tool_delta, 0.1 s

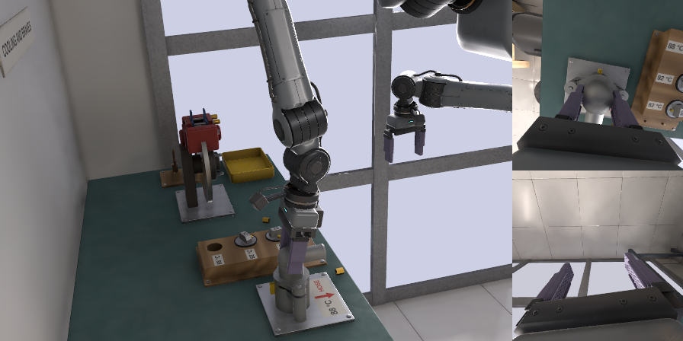R 391 645 1549, 0 100 0, -93 0 -38, 94. L 25 604 950, -19 98 -5, -21 1 98, 50. Base. Camera 715, -3 40 92, 100 7 0

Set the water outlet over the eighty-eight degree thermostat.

R500500500 L499500504500500500492 B500500500
